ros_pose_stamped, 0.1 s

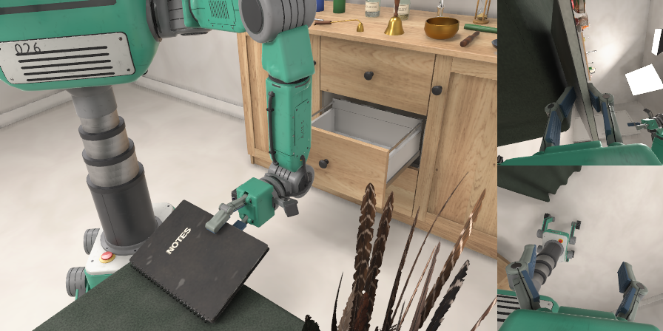R 352 -190 1036, 0 0 -100, 0 -100 0, 116. L 495 331 799, 73 -69 0, 0 0 100, 17. Base. Camera 1100 417 1314, -85 -2 -53, 2 100 -8
right_pose: {position: {x: 0.3524, y: -0.1901, z: 1.0361}, orientation: {x: 1.000, y: 0.000, z: -0.001, w: 0.000}}
right_gripper: {position: 0.1160}
left_pose: {position: {x: 0.4950, y: 0.3314, z: 0.7989}, orientation: {x: 0.649, y: 0.282, z: 0.279, w: 0.649}}
left_gripper: {position: 0.0173}
base: {forward: 0.0000, left: 0.0000, turn_left: 0.000}

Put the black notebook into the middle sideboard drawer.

right_pose: {position: {x: 0.3523, y: -0.1901, z: 1.0362}, orientation: {x: 1.000, y: 0.000, z: -0.001, w: 0.000}}
left_pose: {position: {x: 0.4938, y: 0.3337, z: 0.8050}, orientation: {x: 0.648, y: 0.281, z: 0.280, w: 0.650}}
left_gripper: {position: 0.0000}
base: {forward: 0.0000, left: -0.0001, turn_left: 0.000}
